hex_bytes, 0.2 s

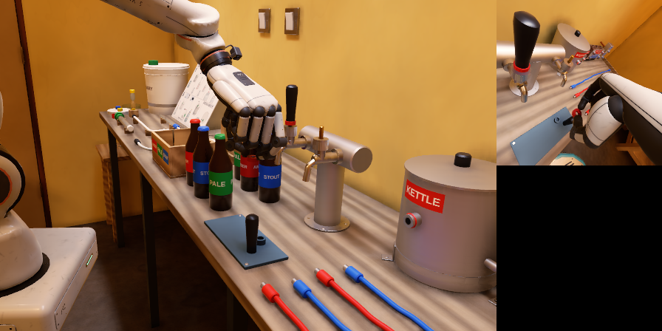R 12 274 872, -2 100 -1, 81 1 -59, 7, tips 24 46 154, 25 84 156, 9 64 90, -14 60 80, -31 60 72. Base. Camera 467, 0 31 95, 100 -1 0

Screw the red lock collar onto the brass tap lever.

89789E7628027F73F7FFF800800800800800800800800800800800800800800800800800800
